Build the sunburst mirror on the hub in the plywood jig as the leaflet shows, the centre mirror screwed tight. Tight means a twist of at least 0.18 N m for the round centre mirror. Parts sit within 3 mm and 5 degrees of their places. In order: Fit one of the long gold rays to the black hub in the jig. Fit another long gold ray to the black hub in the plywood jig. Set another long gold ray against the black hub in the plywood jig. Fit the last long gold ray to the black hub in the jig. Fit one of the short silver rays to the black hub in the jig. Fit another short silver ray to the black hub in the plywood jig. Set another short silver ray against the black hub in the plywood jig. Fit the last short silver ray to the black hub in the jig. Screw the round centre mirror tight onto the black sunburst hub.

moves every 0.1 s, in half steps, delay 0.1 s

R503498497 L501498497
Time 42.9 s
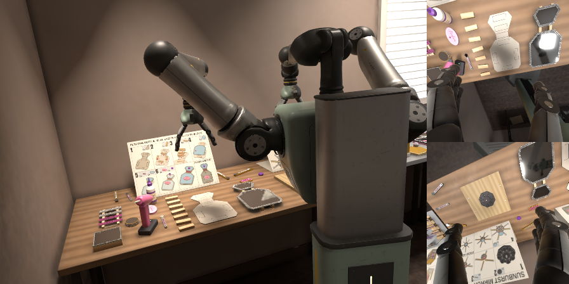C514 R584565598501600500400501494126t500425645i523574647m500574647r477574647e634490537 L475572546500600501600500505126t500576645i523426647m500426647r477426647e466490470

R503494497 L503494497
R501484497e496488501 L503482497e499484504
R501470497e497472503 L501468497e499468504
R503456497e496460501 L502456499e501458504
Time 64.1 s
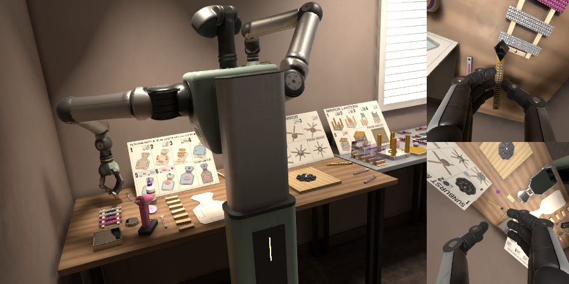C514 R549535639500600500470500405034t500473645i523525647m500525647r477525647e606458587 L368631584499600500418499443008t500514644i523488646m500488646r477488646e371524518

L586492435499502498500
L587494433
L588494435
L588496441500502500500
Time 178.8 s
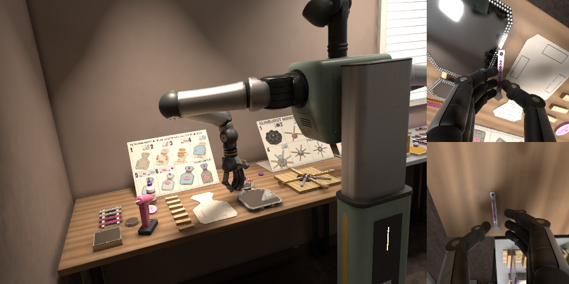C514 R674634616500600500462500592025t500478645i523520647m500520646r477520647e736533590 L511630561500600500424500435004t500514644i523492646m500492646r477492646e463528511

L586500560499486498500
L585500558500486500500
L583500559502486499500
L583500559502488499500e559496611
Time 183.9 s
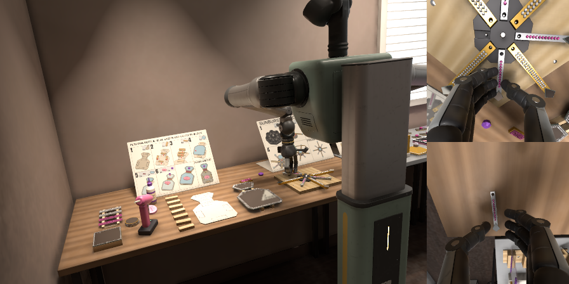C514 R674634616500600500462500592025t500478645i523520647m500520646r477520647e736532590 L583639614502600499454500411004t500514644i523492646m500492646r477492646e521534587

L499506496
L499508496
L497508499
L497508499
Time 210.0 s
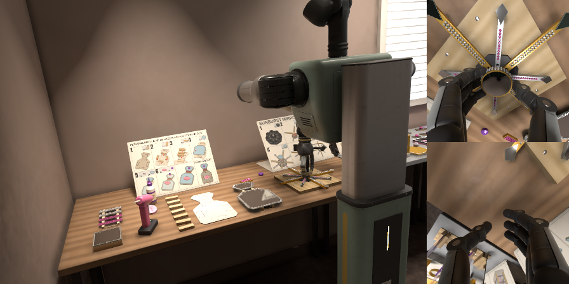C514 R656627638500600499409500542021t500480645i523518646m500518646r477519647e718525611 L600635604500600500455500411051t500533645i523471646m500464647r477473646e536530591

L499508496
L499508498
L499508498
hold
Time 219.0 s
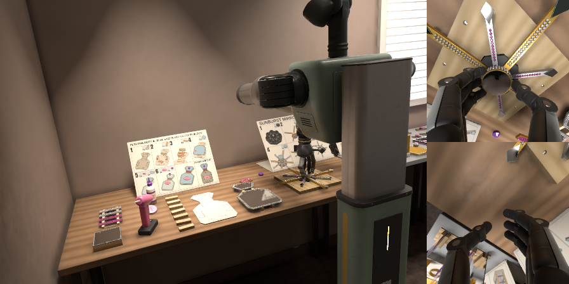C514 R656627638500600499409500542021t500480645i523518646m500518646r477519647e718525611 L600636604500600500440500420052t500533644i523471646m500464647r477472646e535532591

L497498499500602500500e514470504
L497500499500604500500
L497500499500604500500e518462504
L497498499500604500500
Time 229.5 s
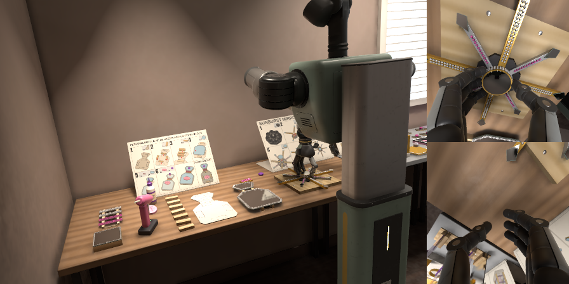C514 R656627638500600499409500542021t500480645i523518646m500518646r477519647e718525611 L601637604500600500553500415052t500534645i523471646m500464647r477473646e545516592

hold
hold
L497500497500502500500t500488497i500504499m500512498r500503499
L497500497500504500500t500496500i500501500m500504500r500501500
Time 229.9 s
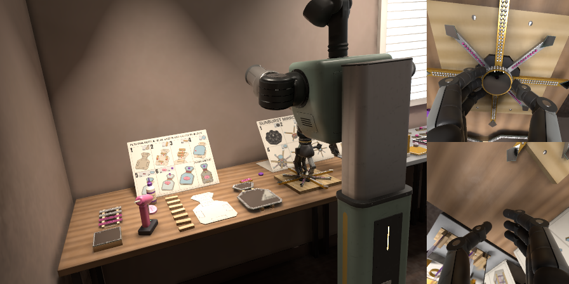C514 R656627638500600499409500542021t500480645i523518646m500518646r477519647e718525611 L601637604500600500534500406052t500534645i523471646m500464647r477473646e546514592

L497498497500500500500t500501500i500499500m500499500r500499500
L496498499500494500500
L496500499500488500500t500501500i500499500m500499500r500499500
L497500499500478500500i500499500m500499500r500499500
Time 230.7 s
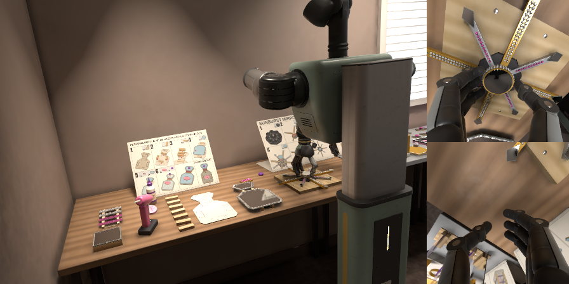C514 R656627638500600500409500542021t500480645i523518646m500518646r477519647e718525611 L600637604500600500568500426061t500539645i523467647m500460647r477468646e543518592

L501498497502394499500t500505500m500497500
L501498497502394499500t500501500i500499500m500501500
L499498498500394500500
L499498498500394500500m500502500
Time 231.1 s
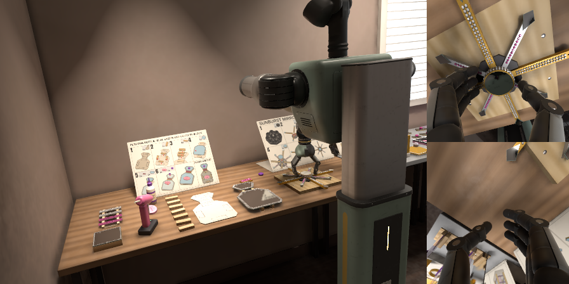C514 R656627638500600499409500542021t500480645i523518646m500518646r477519647e718525611 L600637604500600500599500487074t500546645i523457647m500455647r477458646e538526592

L500498500501394502500t500499500
L500498500501394502500
L501498497500396500500
L499500496500396500500e497508499
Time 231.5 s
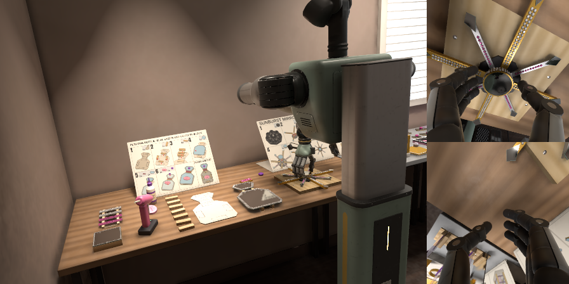C514 R656627638500600499409500542021t500480645i523518646m500518646r477519647e718525611 L600637605500600499572501569071t500546645i523457647m500456647r477458646e536534591

L497500497500394500500e500498500
L499498498500392500500e503494501
L499498498500394500500
L499498498501394502500e504502501
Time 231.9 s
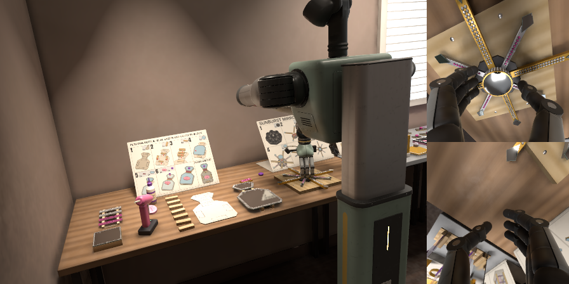C514 R656627638500600499409500542021t500480645i523518646m500518646r477519647e718525611 L600637604500600499502501600071t500545645i523457647m500456647r477458646e535535591

L499500496500394500500e500498500
L499498498500396500500e503494501
L499498496500394500500e497504499
L499498498500394500500e503496501
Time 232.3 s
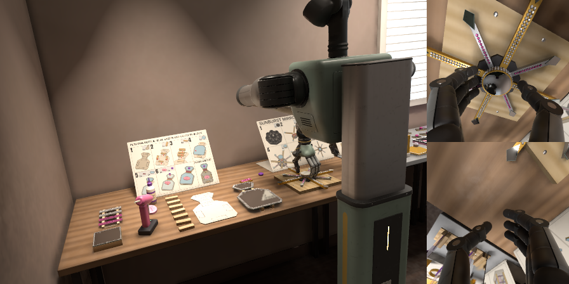C514 R656627638500600499409500542021t500480645i523518646m500518646r477519647e718525611 L600637605500600500430500572071t500545645i523457647m500456647r477458646e535535591

L499500496500394500500
L499498498500392500500e504502501
L499498498500394500500e504500501
L499498498500398500500t500498500i500502500m500502500r500502501e500498500
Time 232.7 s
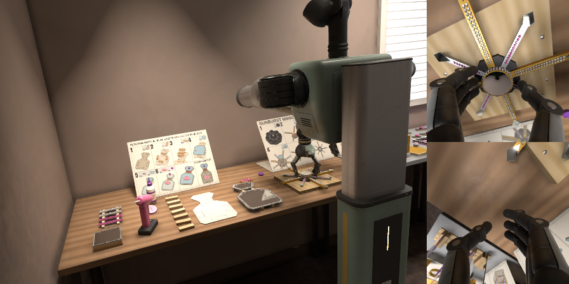C514 R656627638500600499409500542021t500480645i523518646m500518646r477519647e718525611 L600637604500600500400500510071t500545645i523457647m500456647r477458646e535536591

L499500496500422500500t500495500i500505500m500505500r500505501
L497498499500448500500t500491500i500509500m500508500r500509500
L499498498500472500500t500489500i500511500m500511500r500511500e500498500
L499498496500486500500t500488500i500512500m500512500r500512500e505486503
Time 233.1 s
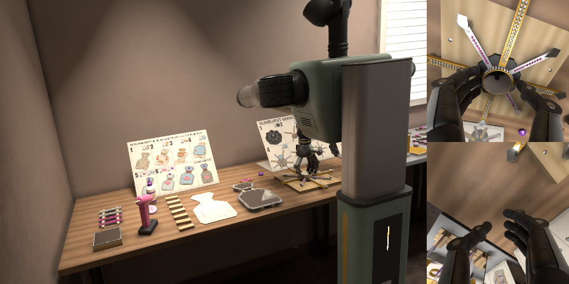C514 R656627638500600499409500542021t500480645i523518646m500518646r477519647e718525611 L600637604500600500417500444063t500542645i523461647m500460647r477462647e534537591

L499498496500494500500t500489500i500505500m500502500r500505500
L497498497500496500500t500501500i500505500m500499500r500505500e505486503
Lt500496499i500502500m500504499r500502500e505488503
L497500497500504500500t500489497i500507498m500511498r500506498
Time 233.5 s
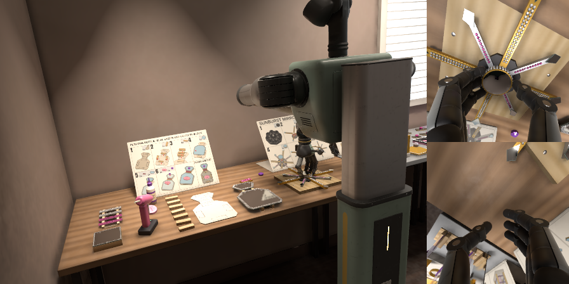C514 R656627638500600499409500542021t500480645i523518646m500518646r477519647e718525611 L600637604500600500421500438054t500535645i523470647m500463647r477471647e535534591

L497500497500506500500t500479494i500510497m500515497r500509497
L497498497500506500500t500478494i500511497m500515497r500510497
L497498497t500478494m500515497
Li500511498
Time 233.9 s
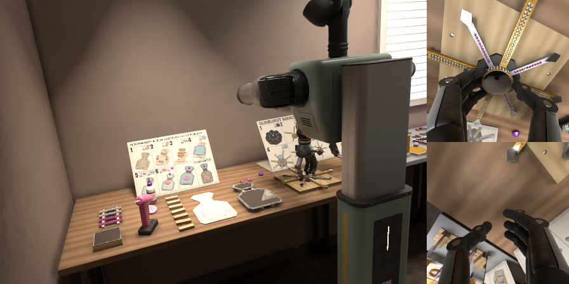C514 R656627638500600499409500542021t500480645i523518646m500518646r477519647e718525611 L600637604500600500419500441052t500534645i523472646m500464647r477474646e535533591

hold
hold
L497498497500518500500
L497498497500542500500
L497498497500572500500
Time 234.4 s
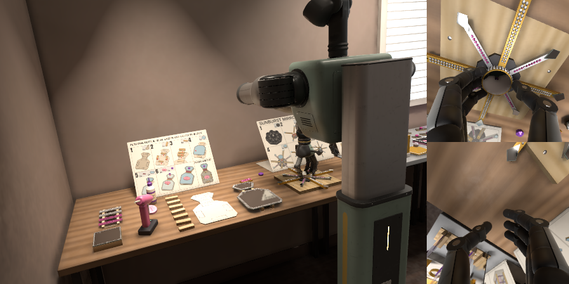C514 R656627638500600499409500542021t500480645i523518646m500518646r477519647e718525611 L600637604500600500414500449052t500534645i523471646m500464647r477474646e535533591

L497498499500594500500e514466504
L496498499500606500500
L496498499500608500500
L496500499500608500500e520462504
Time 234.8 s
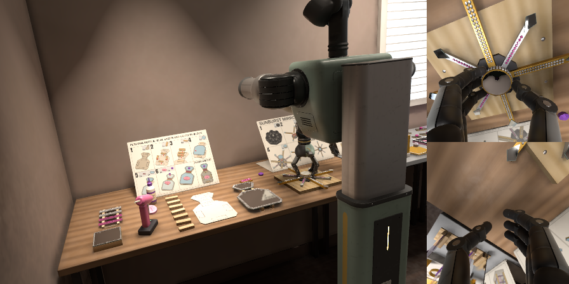C514 R657627638500600499409500542021t500480645i523518646m500518646r477519647e718525611 L600637605500600500401500515052t500533644i523471646m500464647r477474646e538527592

L496500499500608500500
L495498497500608500500
L497500497502608499500e517478501
L497500497502608499500e513488500
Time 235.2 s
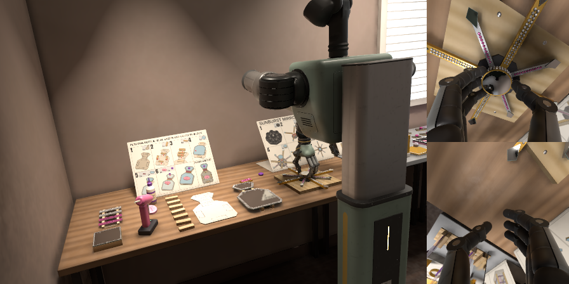C514 R657627638500600499409500542021t500480645i523518646m500518646r477519647e718525611 L600637605501600499433501575052t500533644i523471646m500464647r477473646e542519592

L497498499500608500500e504502501
L497500499500608500500e504502501
L497500499500606500500e504502501
L497500497500608500500e504502501
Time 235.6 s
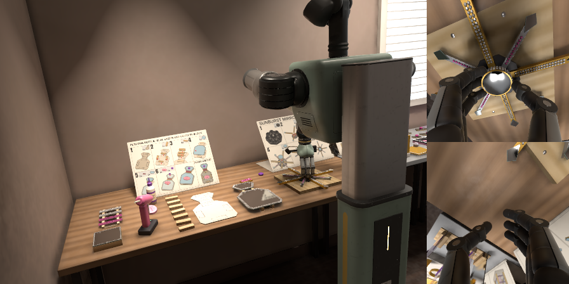C514 R656627638500600500409500542021t500480645i523518646m500518646r477519647e718525611 L601637605501600499517501599052t500533644i523471646m500464647r477473646e543518592

L497500497502608499500e506502500
L497500497502608499500e498504501
L497498497500606500500e504500501
L497498497500596500500e498502501
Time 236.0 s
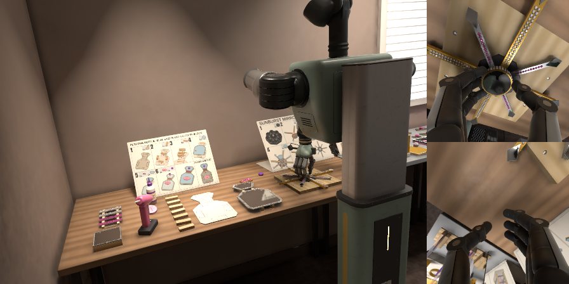C514 R657627638500600499409500542021t500480645i523518646m500518646r477519647e718525611 L601637605500600500576500565052t500533644i523472646m500464646r477473646e544518592

L496500499500586500500
L496500499500572500500e498504501
L496498499502560499500e494510500
L496500499502550499500
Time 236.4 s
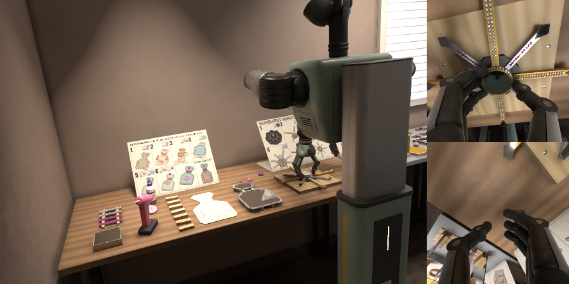C514 R656627638500600500409500542021t500480645i523518646m500518646r477519647e717525612 L601637604500600499600500504051t500534644i523471647m500465646r477476645e544518592

L497500503500542500500t500478494i500513497m500515498r500504500
L498498507500526500500i500514496r500500501
L498498507502512499500
hold
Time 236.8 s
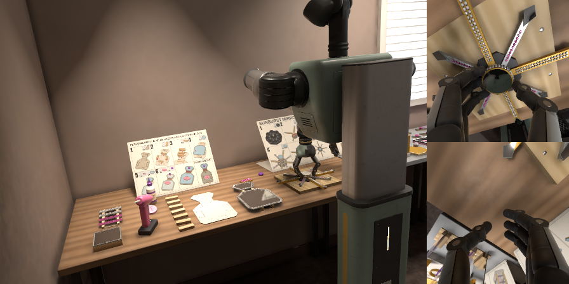C514 R656627638500600500409500542021t500480645i523518646m500518646r477519647e717525611 L601637603500600499598500481051t500534644i523470647m500465647r477478646e544518592

hold
hold
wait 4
L497498505503506501500t500482496i500511497m500512498
L497496505503508501500t500493499i500504499m500504500
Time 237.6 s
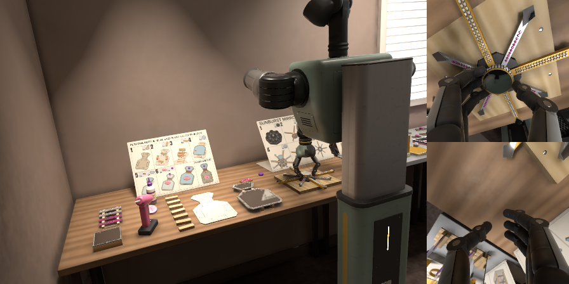C514 R656627638500600500409500542021t500480645i523518646m500518646r477519647e718525611 L601637603500600499598500481051t500534644i523470647m500465647r477478646e544518592

L497496505503508501500t500501500i500499500m500499500r500499500
L497496505502508499500
Li500499500m500499500r500498500
L499496504t500500499i500499500m500499500
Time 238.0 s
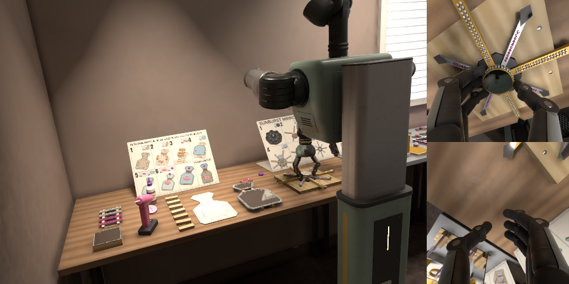C514 R656627638500600500409500542021t500480645i523518646m500518646r477519647e718525611 L601637604500600499597500477055t500537645i523469647m500464647r477477646e544517592

L501488502t500501500i500497500m500497500r500497500
L500478500t500505500i500492500m500494500r500491500
L499460498t500507500i500492500m500494500r500484500
L497446492t500505500m500496500r500485500
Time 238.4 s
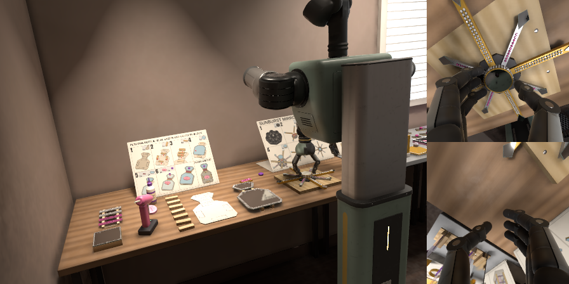C514 R656627638500600499409500542021t500480645i523518646m500518646r477519647e718525611 L601635604500600500597500476059t500539645i523466647m500461647r477473646e544516592

L490438482t500501500m500499500r500491500
L483438474500498500500m500502500r500497500
L473440465500496500500i500499500
L468446456
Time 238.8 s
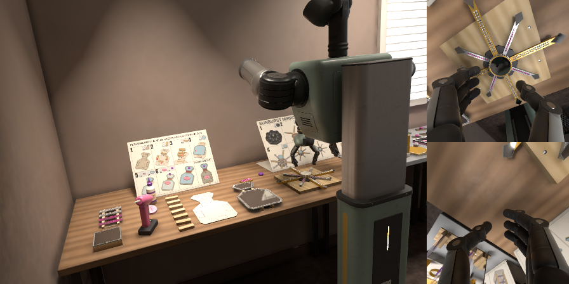C514 R656627638500600499409500542021t500480645i523518646m500518646r477519647e718525611 L598621601500600500597500477066t500542645i523461647m500459647r477460646e539507590

L471454459500496500500
L476464468
L484476478
L490486484
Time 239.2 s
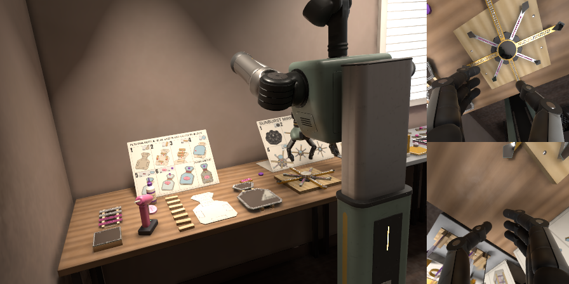C514 R656627638500600500409500542021t500480645i523518646m500518646r477519647e718525611 L593612593500600500598500479065t500542645i523460647m500460647r477460646e531499587

L495492491498498501500
hold
hold
hold
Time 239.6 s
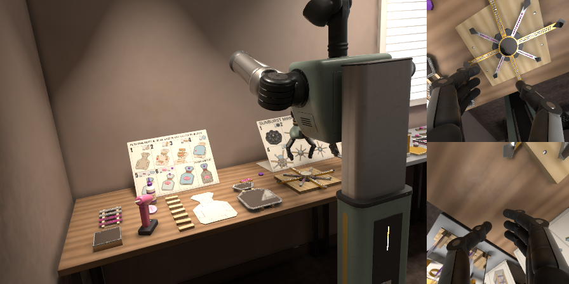C514 R656627638500600499409500542021t500480645i523518646m500518646r477519647e718525611 L592611592500600500598500480065t500542645i523460647m500460647r477460646e530498586

hold
hold
hold
hold
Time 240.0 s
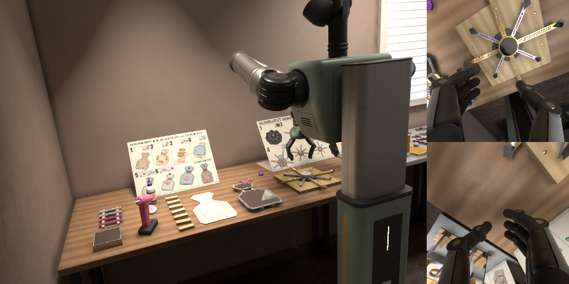C514 R656627638500600499409500542021t500480645i523518646m500518646r477519647e718525611 L592611592500600499598500480065t500542645i523460647m500460647r477460646e530498586

hold
hold
hold
hold
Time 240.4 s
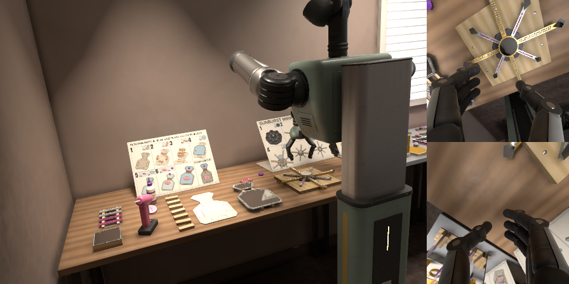C514 R656627638500600499409500542021t500480645i523518646m500518646r477519647e718525611 L592611592500600499598500480065t500542645i523460647m500460647r477460646e530498586

done
